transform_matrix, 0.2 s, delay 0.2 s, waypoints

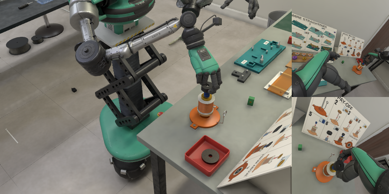R 592 -155 152, 0 1 -100, 95 -32 0, 33, tips 10 24 124, 25 71 125, 7 72 125, -10 40 58, -21 40 53. L 465 204 245, 6 -87 -49, -100 -5 -4, 96, tips 15 12 123, 21 -106 124, 4 -106 125, -13 -107 122, -28 -104 102. Camera 995 -794 779, -55 49 -67, 71 70 -7
right matrix: 0.324 0.946 0.002 0.592 0.946 -0.324 0.011 -0.155 0.011 -0.001 -1.000 0.152; gripper: 0.033; thumb: 0.010 0.024 0.124; index: 0.025 0.071 0.125; middle: 0.007 0.072 0.125; ring: -0.010 0.040 0.058; little: -0.021 0.040 0.053
left matrix: -0.012 -0.998 0.063 0.465 -0.489 -0.049 -0.871 0.204 0.872 -0.041 -0.487 0.245; gripper: 0.096; thumb: 0.015 0.012 0.123; index: 0.021 -0.106 0.124; middle: 0.004 -0.106 0.125; ring: -0.013 -0.107 0.122; little: -0.028 -0.104 0.102

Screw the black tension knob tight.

right matrix: 0.630 0.776 0.001 0.593 0.776 -0.630 0.003 -0.158 0.003 -0.001 -1.000 0.153; gripper: 0.018; thumb: 0.022 0.043 0.118; index: 0.023 0.061 0.123; middle: 0.005 0.062 0.122; little: -0.022 0.042 0.051
left matrix: -0.013 -0.998 0.063 0.465 -0.489 -0.049 -0.871 0.203 0.872 -0.042 -0.487 0.245
